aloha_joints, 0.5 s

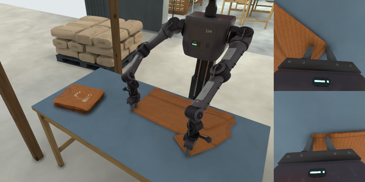R joints 29 43 -43 70 -71 -36 2, 463 -325 14, 0 0 -100, -100 0 0, 40. L joints 65 -3 -116 9 -59 18 23, 599 179 16, 0 0 -100, 100 0 0, 44. Torso joints 865. Base. Camera 1375 352 962, -67 -48 -57, -57 82 -1
[1.127, -0.044, -2.028, 0.161, -1.030, 0.313, 0.396, 0.40, 0.512, 0.746, -0.752, 1.214, -1.235, -0.621, 0.038, 0.37, 0.865, 0.000, 0.000, 0.000]

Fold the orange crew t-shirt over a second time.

[1.131, -0.040, -2.169, 0.202, -0.969, 0.412, 0.508, 0.40, 0.516, 0.736, -0.757, 1.191, -1.225, -0.620, 0.024, 0.37, 0.864, 0.000, 0.000, 0.000]
